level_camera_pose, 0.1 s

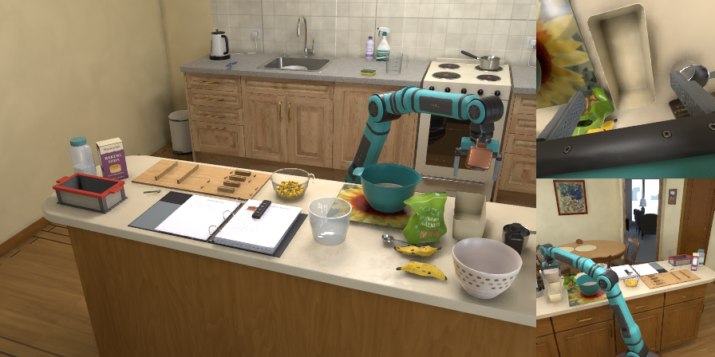R 661 742 1502, 0 100 0, 94 0 -35, 110. Base. Camera 1851, -2 44 90, 100 4 0
R665685626500600500594500465110 B500500500

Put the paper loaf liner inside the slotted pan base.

R665688625
